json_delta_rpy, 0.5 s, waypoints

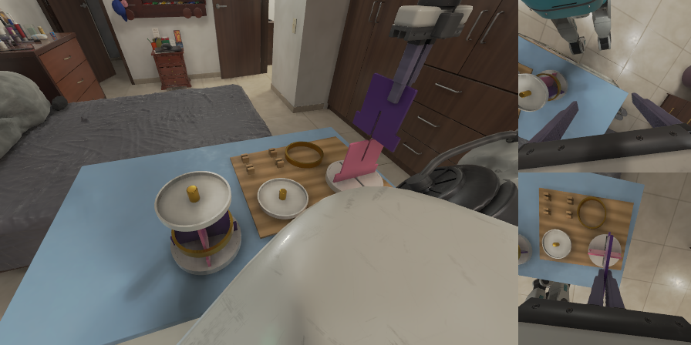R 164 -645 307, 0 0 -100, -55 -83 0, 5. L 432 88 317, 0 0 -100, 0 100 0, 128. Base. Head -52 42. Camera 121 -66 501, 46 -59 -67, -79 -61 0

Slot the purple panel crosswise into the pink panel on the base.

{"right": {"position": {"x": 0.1, "y": 3.1, "z": -99.9}, "rotation": {"roll": -0.4, "pitch": -0.3, "yaw": 0.5}, "grip": 0.00}, "left": {"position": {"x": 0.0, "y": 0.2, "z": -0.1}}, "base": {"forward": -0.1, "left": 0.0, "turn_left": 0.0}, "head": {"pan": 0.1, "tilt": 0.0}}
